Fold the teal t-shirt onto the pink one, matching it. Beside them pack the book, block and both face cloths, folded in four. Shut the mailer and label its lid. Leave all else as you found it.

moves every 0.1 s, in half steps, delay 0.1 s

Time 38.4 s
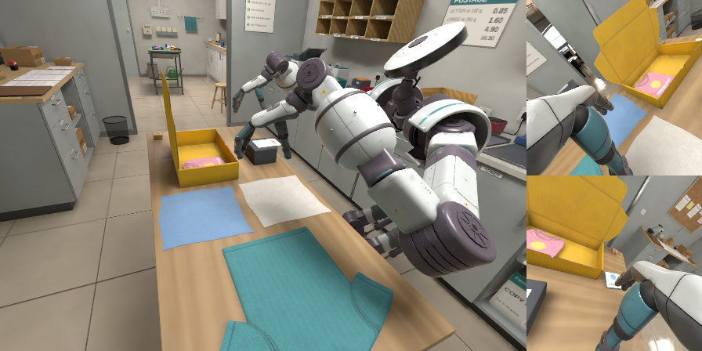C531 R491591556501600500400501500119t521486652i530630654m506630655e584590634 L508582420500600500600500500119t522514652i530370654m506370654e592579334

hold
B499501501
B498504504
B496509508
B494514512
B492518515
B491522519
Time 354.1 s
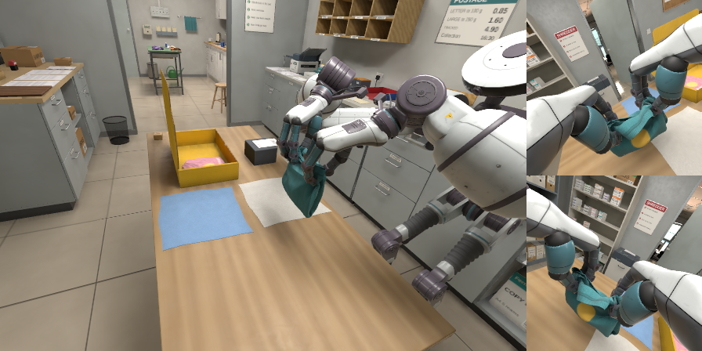C531 R529575402495597476417483447000t521552652i530572655m504567653e562588526 L539575380479597513596517524005t523454653i531428654m506429654e651568299

B507468501
B507467501
B507465500
B507464500
B507463501
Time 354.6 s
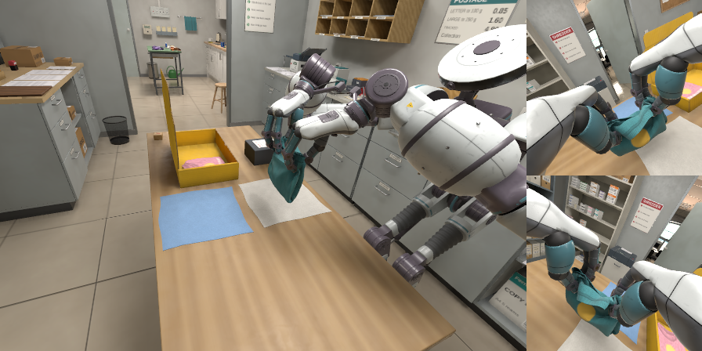C531 R519575417495597476417483447000t521552652i530572655m504567653e552588541 L529575395479597513596517524005t523454653i531428654m506429654e641568314

B507462501
B507461500
B508461500
B508460500
B508460501
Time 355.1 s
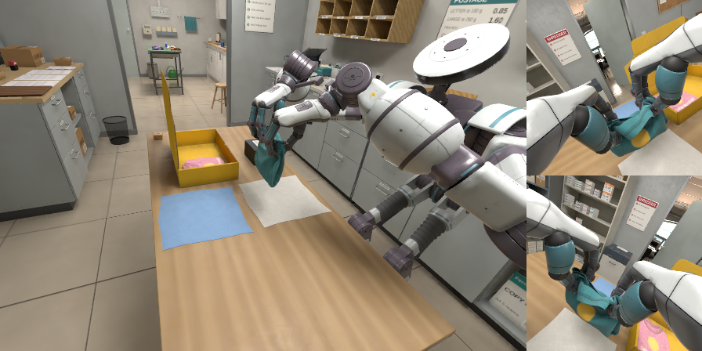C531 R507575435495597476417483447000t521552652i530572655m504567653e540588558 L517575412479597513595517524005t523454653i531428654m506429654e630568331

B508460501
B508460501
B507461500
B507462500
B507462500
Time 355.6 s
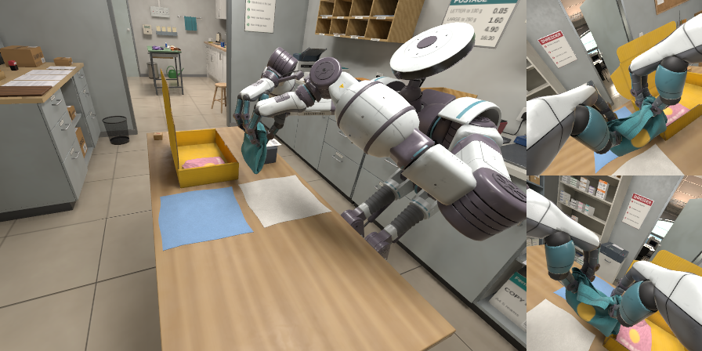C531 R495575453495597476417483447000t521552652i530572655m504567653e528588576 L505575430479597513595517524005t523454653i531428654m506429654e618568349

B507463501
B507464501
B507465500
B507467500
B506469500
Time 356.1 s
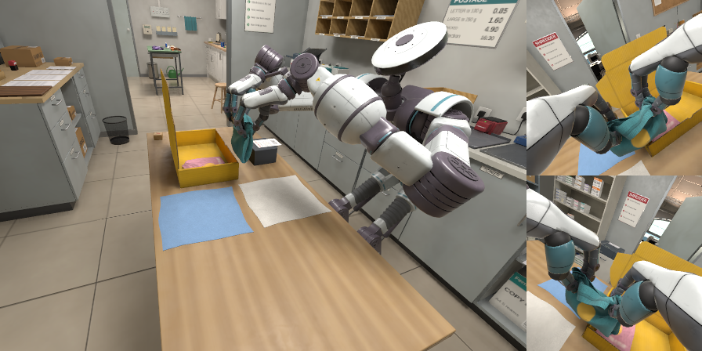C531 R485575468495597476417483447000t521552652i530572655m504567653e516588593 L495575445479597513595517525005t523454653i531428654m506429654e606568366

B506470501
B506472501
B505474500
B504477500
B504479500
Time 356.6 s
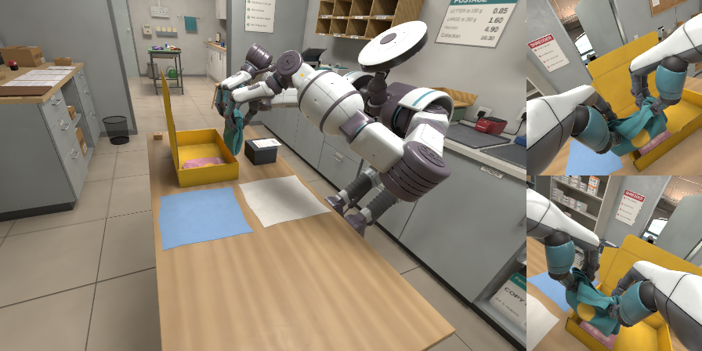C531 R476575481495597476417483447000t521552652i530572655m504567653e507588606 L486575458479597513595517525005t523454653i531428654m506429654e597568379

B504481500
B503484500
B503486500
B502489500
B502492501
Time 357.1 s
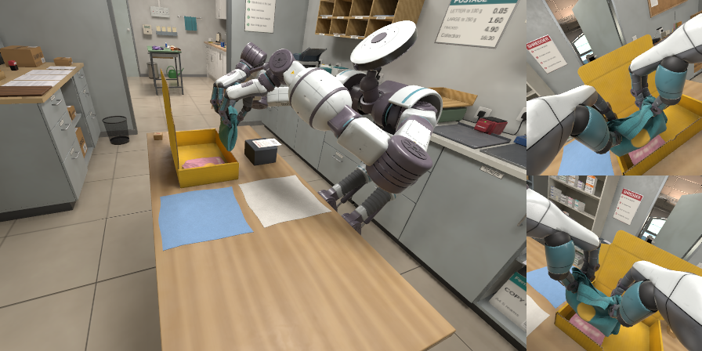C531 R470575489495597476417483447000t521552652i530572655m504567653e501588614 L480575467479597513595517525005t523454653i531428654m506429654e592568388

B501494500
hold
hold
hold
hold
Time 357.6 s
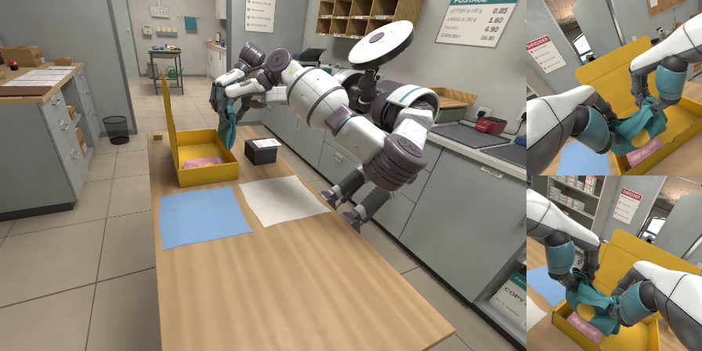C531 R469575491495597476417483447000t521552652i530572655m504567653e500588616 L478575469479597513595517525005t523454653i531428654m506429654e590568390

hold
hold
hold
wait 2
R500500500
L500500500
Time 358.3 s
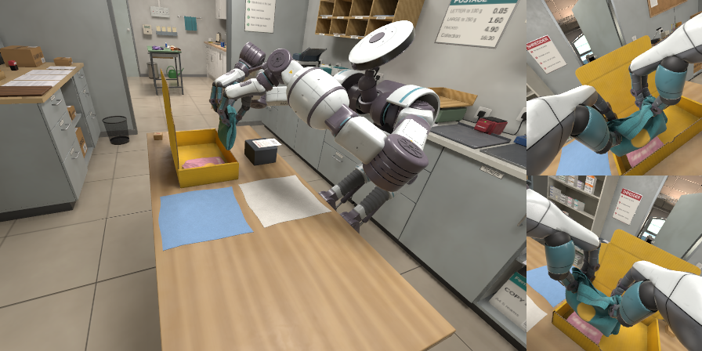C531 R469575491495597476417483447000t521552652i530571655m504567653e500588616 L479575469479597513595517525005t523454653i531428654m506429654e590568390

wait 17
R490506497504500494500 L488506497502500494500
R480514495507500488500 L478514495503500488500
R474522493509500486500 L472522492503500484500
R474524495509502488500 L474524493503502484500
R478524495509502488500 L478524493505502486500
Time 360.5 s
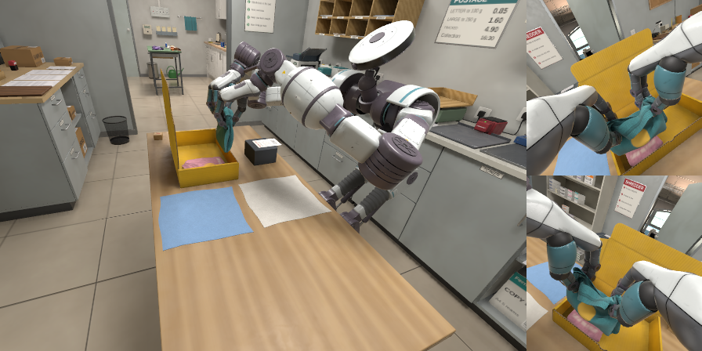C531 R466578490502598480416490446000t521552652i529571655m504567653e499587613 L475578468486598514596510525005t523454653i531428654m506429654e587569392

R484524493509500486500 L482524493505500486500
R484528493511500485500 L482528493503500482500
R482534493513500483500 L482534493503500478500
R480538493513500483500 L482540493505500478500
R482542493513500481500 L482544493505500478500m500507497e477504519
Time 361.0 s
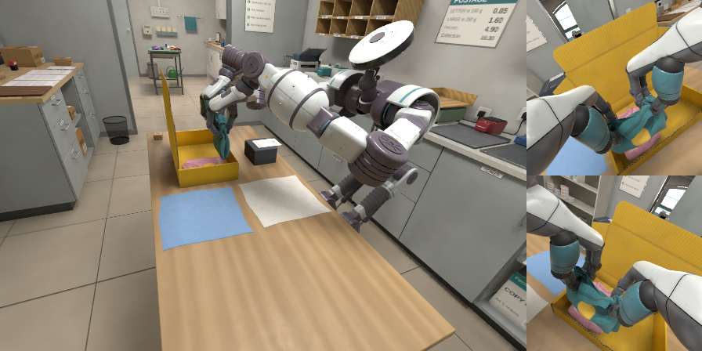C531 R461586489516598489416507447000t521552652i529571655m504567653e498587606 L471585466503598518597493524005t523454653i531429654m506429654e581570397

R486546493513500481500 L484544493505500478500e481504517
R488544493511500483500 L488542495505500480500
R492526498507500490500 L494528496503500488500t501478492
R498510500 L498510500500500496500
hold
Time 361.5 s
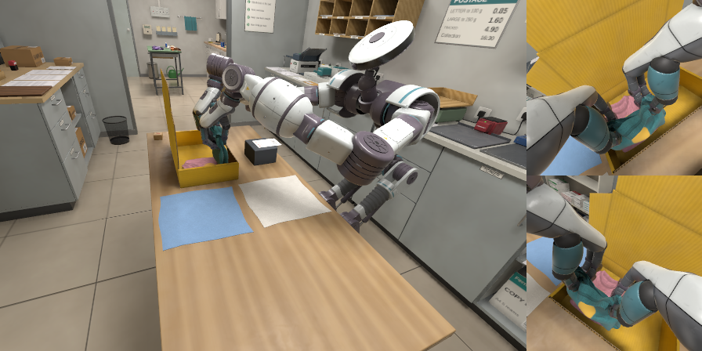C531 R458596487531595498419526448000t521552652i529571655m504567653e497588599 L468597465520595523594474523005t523454653i531429654m505430654e576572401

L502496500
hold
hold
hold
hold
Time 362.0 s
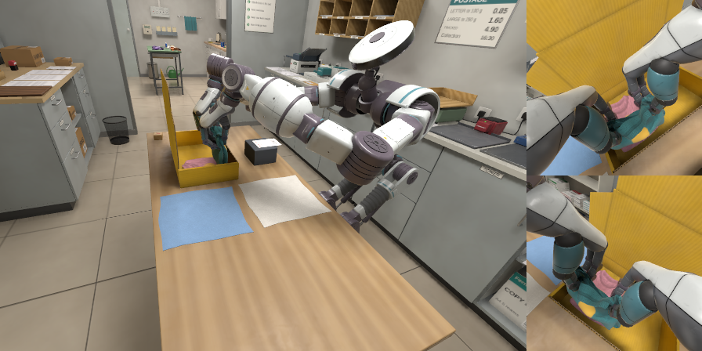C531 R459596487531595499418525448000t521552652i529571655m504567653e497589599 L468596465520595523594474524005t522454653i531429654m505430654e576572401

hold
hold
hold
hold
hold
R506506506502500498500 L506506502
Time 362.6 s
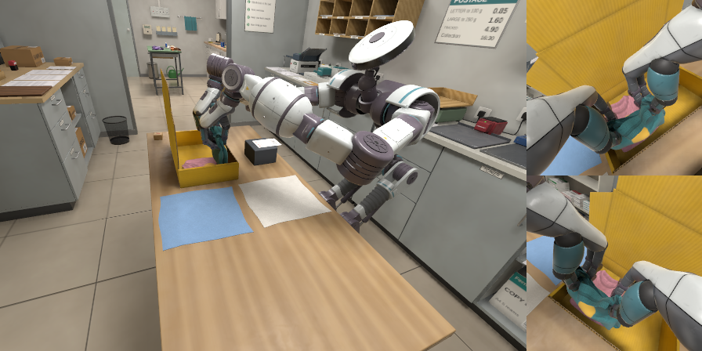C531 R458596487531595499418525448000t521552652i529571655m504567653e497589599 L468596465520595523594474524005t522454653i531429654m505430654e576572401

R509512511 L510512507500500498500
R507514510502500498500 L508516506
R504512506 L502514504500500496500
R500512502502500498500 L498512498
R494512498 L492510496
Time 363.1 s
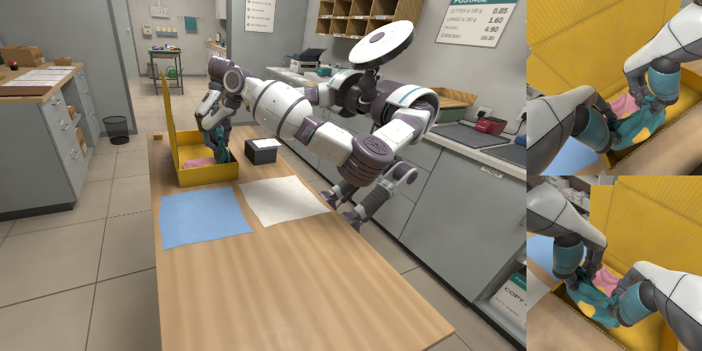C531 R460599489532595499419527448000t521552652i529571655m504567653e497590601 L469599467522595523593473524005t522454653i531429654m505430654e576573401

R486510495500500498500 L488510493500500498500
R482508493500500498500 L484508491
R480508493502500498500 L481508489500500498500
R480510493e497492490 L481508489
R480512493 L480510491
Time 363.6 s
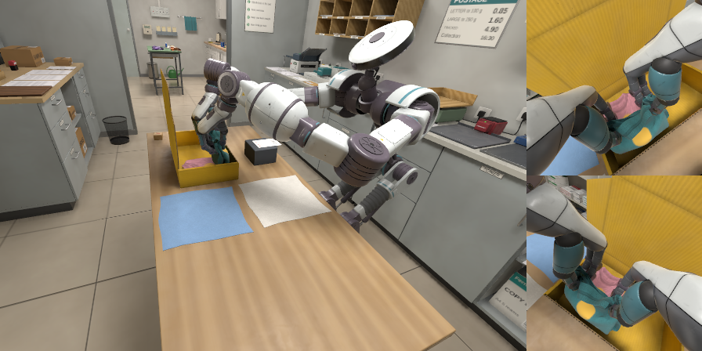C531 R457601488533594500419529449000t521552652i529571655m504567653e497590599 L466601465523594524593471524005t522454653i531429654m505430654e574574403

R482512493 L482510493
R480510493 L482512491e498500504
R480512493 L483514489500500502500e496498504
R482514493498500502500 L483512489
R484516493 L482514491500500502500
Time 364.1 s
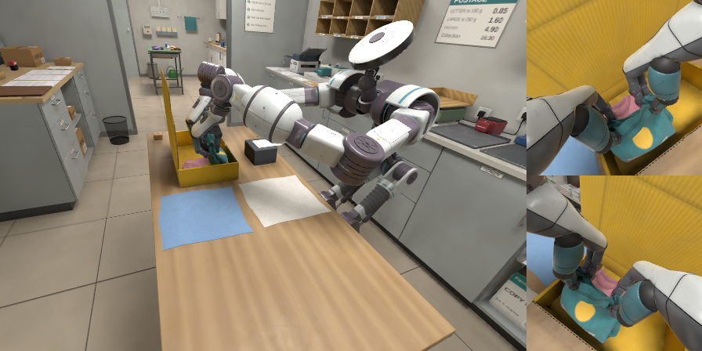C531 R452604486533594500419529449000t521552652i529571655m504567653e497590596 L461604463523594524593471523005t522454653i531429654m505430654e572575405

R484516493500500502500 L482516491
R484516493 L484516491
R486516495500500502500 L486516493498500502500
R488516497 L488516493498500504500
R488518497498500502500 L490516493
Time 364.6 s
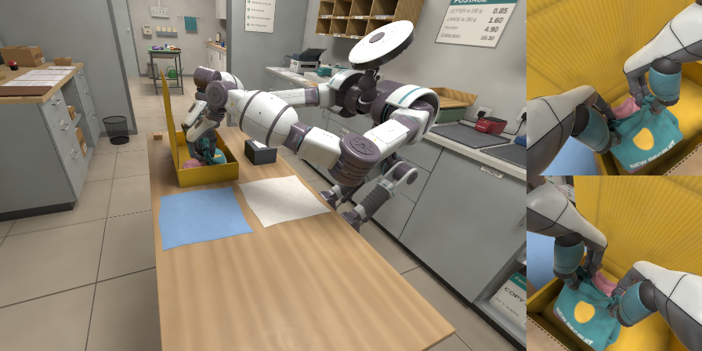C531 R448608484532595500419528449000t521552652i529571655m504567653e497591594 L457608461523594524593472523005t522454653i531429654m505430654e571576406

R488520495498500502500 L490518493500500502500
R490520497500500502500 L490520495500500502500
R490520497500500504500 L490520493
R492520498 L492520494498500504500
R494520498498500502500 L494518496
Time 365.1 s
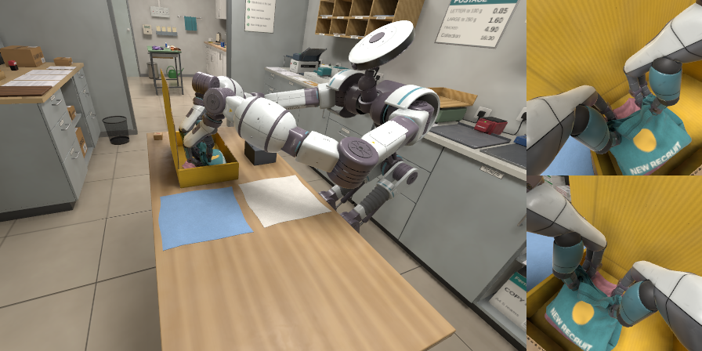C531 R445613483530595498418525449000t521552652i529571655m504567653e498594594 L454613460520595523594474524005t522454653i531429654m505430654e571579407

R496512500 L496512498
hold
L500502498
R500502500
hold
hold
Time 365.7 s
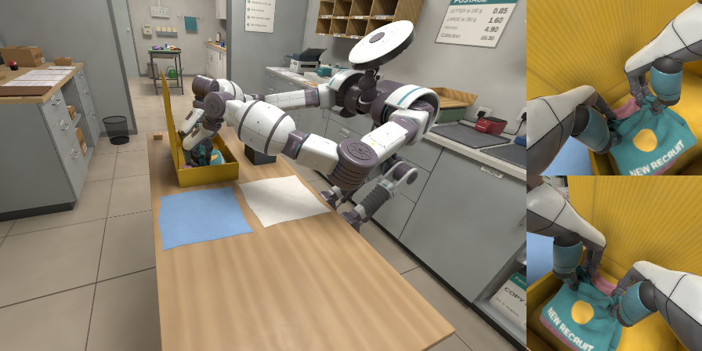C531 R444616482530596497418524448000t521552652i529571655m504567653e498595594 L453616459519596523594476524005t522454653i531429654m505430654e571581407

R504508502500500504500 L504508500498500504500
R506512504498500506500 L506514502498500506500
R506510504498498504500 L504510502500500504500
L502504500500500502500
R500502500500500500500
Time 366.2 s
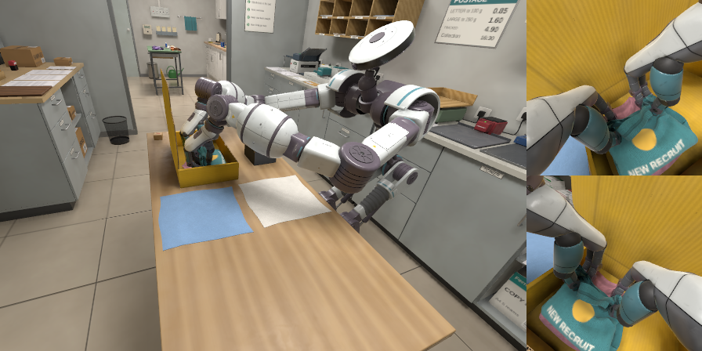C531 R445617483527596496417521448000t521552652i529571655m504567653e499597597 L453617460516596522595479524005t522454653i531429654m505430654e572582406

L500502498
hold
hold
R498502500498500504500t505531485i499473488m502489495 L498500500500500504500t501481493i499513496m501506498
R496502498498500506500t503519492i500481493m502494497 L498500500498500506500t501483494i499512496m501505498
R496502498498500506500t500500499i498496498m502503500 L498500498498500506500t500488496i499509497m500503499
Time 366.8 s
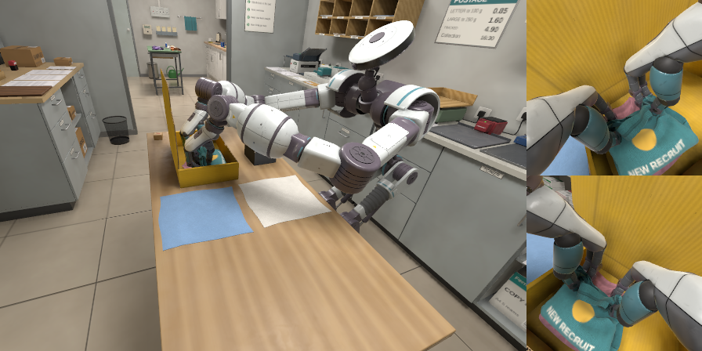C531 R444617482526597495417520448000t522552652i531571655m504567653e499597597 L453618460514596522595480524005t522454653i531429654m506430654e573583405

R496502498496500506500t498495501i497499499m501503501 L498500498498500506500t499496499i499503499m500500499
R496502498496502506500t499491501i498502499m501507501 L498500500498498508500t499505500i500496500m500494500e509496490
R496500498496502506500t499494501i499500499m500504500 L496498502498498508500t499502500i500499500m500498500
R496498498496500506500t500493500i499504499m500506500 L496498500498500508500t499505500i500496500m500495501
R494498498496500508500t500496500i500502500m500502500 L496498500500500508500m500498500
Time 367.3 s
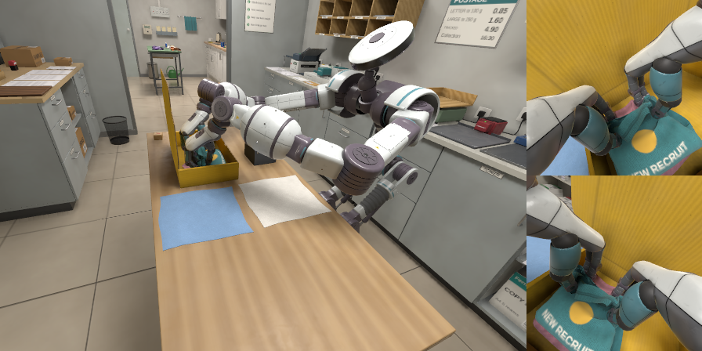C531 R443618482520598492415513448010t521543653i529573654m506573654e499599599 L452617460508598520596487526012t522458653i530426655m506426654e575582403

R494500498496500508500t500496500i501505500m500504500e501498510 L496498500500500508500t500507500i500494500m500495500
R496500498496500508500t500499500i501503500m500502500 L496498500498498508500t500503500i500499500m500499500
R498498498493502512500t500496500i500505500m500505500 L498498500495498512500t500503500i500497500m500497500
R500498498491502516500t500498500i500502500m500502500 L498498500495500516500t500501500
R500496498489500517500t500495500i500504500m500505500 L498496500495500520500t500504500i500495500m500495500
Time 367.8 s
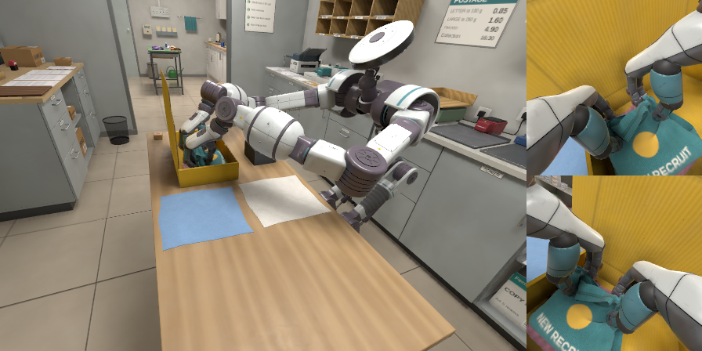C531 R441617481512598487414504448020t521538653i530578654m506578654e500600602 L451617460500598518596496526022t521464653i530421655m506421654e577583402

R498494498489498517500t500498500i500502500m500502500 L498496502495500522500t500501500i500499500m500498500
R496494498489500517500t500495500i500505500m500505500 L496494500495500520500t500504500i500496500m500496500
R498494498489500517500t500498500i500502500m500502500 L496494500495500520500t500501500i500499500m500499500
R498494498489500517500t500495500i500505500m500504500 L496494502495500520500t500505500i500495500m500496500
R496494498487500517500t500498500i500502500m500502500 L496494502495500522500t500501500i500499500m500499500
